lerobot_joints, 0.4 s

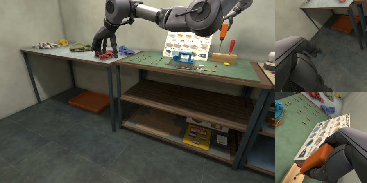R joints -10 77 85 96 -45 -32, 439 -624 1066, 0 0 -100, 95 30 0, 36, tips 18 21 125, 23 72 126, 5 72 126, -12 62 121, -32 63 109. L joints 21 21 80 23 -65 -4, 592 425 985, 0 0 -100, -100 0 0, 96, tips 15 12 123, 26 -105 124, 5 -106 125, -16 -106 122, -40 -102 103. Torso joints 611. Base. Camera -43 846 1141, 65 -63 -43, -70 -72 1
{"right_j1.pos": -10.4, "right_j2.pos": 76.5, "right_j3.pos": 85.2, "right_j4.pos": 96.4, "right_j5.pos": -45.3, "right_j6.pos": -31.7, "right_grip.pos": 37, "right_thumb_x.pos": 17.5, "right_thumb_y.pos": 21.3, "right_thumb_z.pos": 124.8, "right_index_x.pos": 22.7, "right_index_y.pos": 71.9, "right_index_z.pos": 126.0, "right_middle_x.pos": 5.0, "right_middle_y.pos": 72.2, "right_middle_z.pos": 126.2, "right_ring_x.pos": -12.1, "right_ring_y.pos": 61.8, "right_ring_z.pos": 121.2, "right_little_x.pos": -31.5, "right_little_y.pos": 63.4, "right_little_z.pos": 108.9, "left_j1.pos": 21.2, "left_j2.pos": 21.2, "left_j3.pos": 80.3, "left_j4.pos": 22.6, "left_j5.pos": -65.2, "left_j6.pos": -3.8, "left_grip.pos": 100, "left_thumb_x.pos": 15.0, "left_thumb_y.pos": 12.0, "left_thumb_z.pos": 123.1, "left_index_x.pos": 25.9, "left_index_y.pos": -105.4, "left_index_z.pos": 124.4, "left_middle_x.pos": 5.0, "left_middle_y.pos": -106.2, "left_middle_z.pos": 125.3, "left_ring_x.pos": -16.1, "left_ring_y.pos": -106.3, "left_ring_z.pos": 121.7, "left_little_x.pos": -39.7, "left_little_y.pos": -102.0, "left_little_z.pos": 103.2, "t1.pos": 610.8, "forward.pos": 0.0, "left.pos": 0.0, "turn_left.pos": 0.0}

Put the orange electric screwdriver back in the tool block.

{"right_j1.pos": -9.7, "right_j2.pos": 75.9, "right_j3.pos": 83.7, "right_j4.pos": 96.7, "right_j5.pos": -45.8, "right_j6.pos": -32.9, "right_grip.pos": 22, "right_thumb_x.pos": 19.6, "right_thumb_y.pos": 53.2, "right_thumb_z.pos": 114.8, "right_index_x.pos": 20.7, "right_index_y.pos": 52.8, "right_index_z.pos": 120.9, "right_middle_x.pos": 5.0, "right_middle_y.pos": 59.2, "right_middle_z.pos": 122.2, "right_ring_x.pos": -12.1, "right_ring_y.pos": 59.1, "right_ring_z.pos": 120.3, "right_little_x.pos": -31.3, "right_little_y.pos": 63.4, "right_little_z.pos": 108.9, "left_j1.pos": 21.3, "left_j2.pos": 21.2, "left_j3.pos": 80.2, "left_j4.pos": 22.5, "left_j5.pos": -65.2, "left_j6.pos": -3.8, "left_grip.pos": 100, "left_thumb_x.pos": 15.0, "left_thumb_y.pos": 12.0, "left_thumb_z.pos": 123.1, "left_index_x.pos": 25.9, "left_index_y.pos": -105.4, "left_index_z.pos": 124.4, "left_middle_x.pos": 5.0, "left_middle_y.pos": -106.2, "left_middle_z.pos": 125.3, "left_ring_x.pos": -16.1, "left_ring_y.pos": -106.3, "left_ring_z.pos": 121.7, "left_little_x.pos": -39.7, "left_little_y.pos": -102.0, "left_little_z.pos": 103.2, "t1.pos": 610.9, "forward.pos": 0.1, "left.pos": 0.0, "turn_left.pos": 0.0}
